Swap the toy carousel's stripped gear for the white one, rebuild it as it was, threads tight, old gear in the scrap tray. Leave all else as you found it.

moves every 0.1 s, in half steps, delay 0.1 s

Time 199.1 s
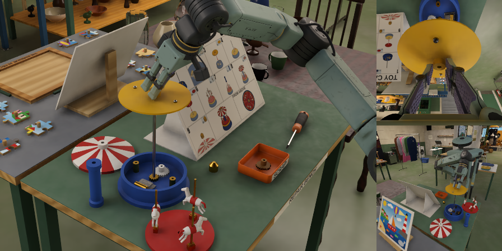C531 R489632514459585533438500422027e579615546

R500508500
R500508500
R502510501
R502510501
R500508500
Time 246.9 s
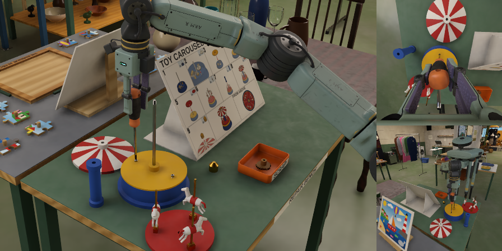C531 R474649524496600501546501589031e562617530

R499500497500388500500
R499500497498388499500
R501500498500388500500
R501500498500388500500
R503500497500390500500
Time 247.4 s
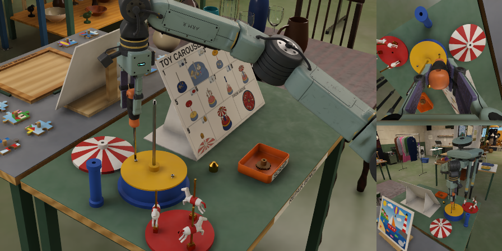C531 R474649523498600497444501583031e560620530

R503500497500386500500
R503498499500388500500
R503498499500388500500
R502500501500384500500
R502502501500394500500
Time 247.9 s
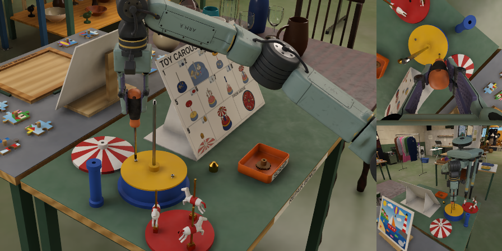C531 R475649523501600497400501491031e558622528

R500506500500434500500
R500510500
R500510500
hold
hold
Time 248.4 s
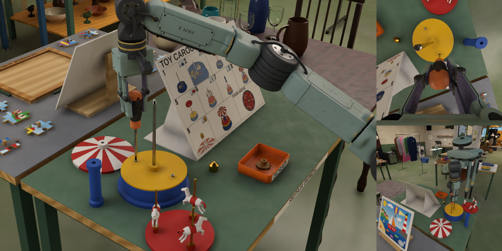C531 R475650523503600497412501452031e557623527

R497504501500500500500
hold
hold
R497504501502548501500
R497504501502596501500
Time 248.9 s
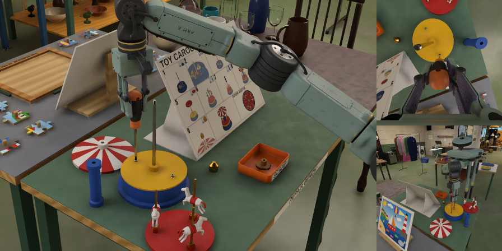C531 R475650523503600497410502456031e557623527

R497504501502614501500
R497504503500616500500
R497504503500614500500
R497504503500616500500
R497504501502614501500
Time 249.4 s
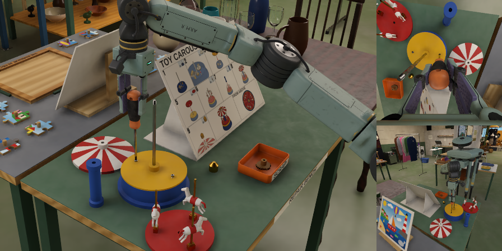C531 R475650523499600496417502556031e559622529

R497504501502614501500
R498504504500614500500e511486505
R498504504500614500500
R499504502500614500500
R499504502500616500500
